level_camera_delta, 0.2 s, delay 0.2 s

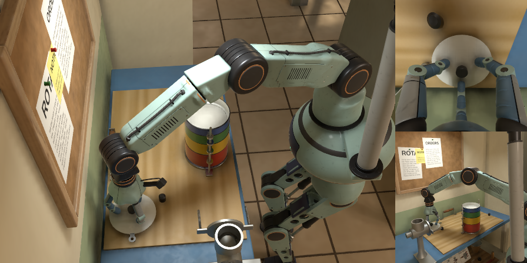R -181 1057 615, 1 100 1, -42 1 -91, 57, tips 0 -33 147, 33 19 148, -33 20 148. Base. Camera 1095, 0 76 65, 100 0 0

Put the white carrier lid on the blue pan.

R500501500500500500465t500519500i484491499m516491499 B500500500
